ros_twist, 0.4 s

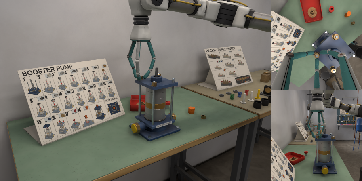R 540 253 233, 0 1 -100, -99 -17 0, 26, tips 0 -19 199, 17 9 200, -17 10 199. Camera -149 811 458, 75 -58 -31, -61 -79 1

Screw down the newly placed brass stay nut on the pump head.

twist: {linear: {x: -0.001, y: -0.002, z: 0.000}, angular: {x: -0.01, y: 0.00, z: 1.18}}
gripper: {position: 0.016}
thumb: {thumb_x: 0.000, thumb_y: 0.012, thumb_z: 0.000}
index: {index_x: -0.012, index_y: -0.005, index_z: 0.000}
middle: {middle_x: 0.009, middle_y: -0.007, middle_z: 0.000}
